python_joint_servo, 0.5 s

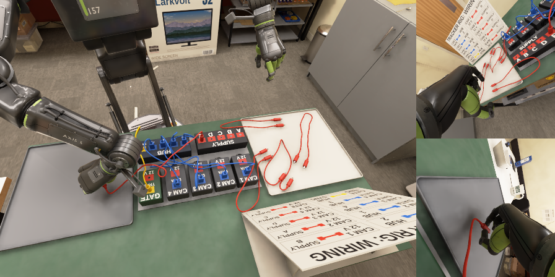R joints 78 16 -114 65 78 -102 125, 466 -212 25, -42 -7 -90, 17 -99 -1, 2, tips 18 34 106, 19 58 108, 6 45 65, -10 43 58, -22 41 53. L joints 73 94 -80 126 60 -54 30, 402 401 203, 3 17 -99, -99 16 0, 39, tips 15 -9 115, 15 -84 116, 6 -44 74, -10 -40 66, -22 -39 60. Torso joints 430. Base. Camera 812 -50 625, -48 29 -82, 46 89 5
right.servo_j([1.356, 0.273, -1.991, 1.129, 1.356, -1.777, 2.187])
right.gripper.move(0.002)
right.move_thumb(0.018, 0.034, 0.106)
right.move_index(0.019, 0.058, 0.108)
right.move_middle(0.006, 0.045, 0.065)
right.move_ring(-0.010, 0.043, 0.058)
right.move_little(-0.022, 0.041, 0.053)
left.servo_j([1.273, 1.644, -1.398, 2.206, 1.049, -0.946, 0.521])
left.gripper.move(0.039)
left.move_thumb(0.015, -0.009, 0.115)
left.move_index(0.015, -0.084, 0.116)
left.move_middle(0.006, -0.044, 0.074)
left.move_ring(-0.010, -0.040, 0.066)
left.move_little(-0.022, -0.039, 0.060)
torso.move(0.430)
base.move(0.000, 0.000, 0.000)

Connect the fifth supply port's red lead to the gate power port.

right.servo_j([1.421, 0.341, -2.100, 1.314, 1.182, -1.636, 1.997])
right.gripper.move(0.000)
right.move_thumb(0.019, 0.038, 0.104)
right.move_index(0.019, 0.054, 0.106)
right.move_middle(0.006, 0.045, 0.064)
right.move_ring(-0.011, 0.042, 0.057)
left.gripper.move(0.040)
left.move_thumb(0.014, -0.009, 0.115)
left.move_index(0.015, -0.085, 0.116)
left.move_ring(-0.010, -0.040, 0.065)
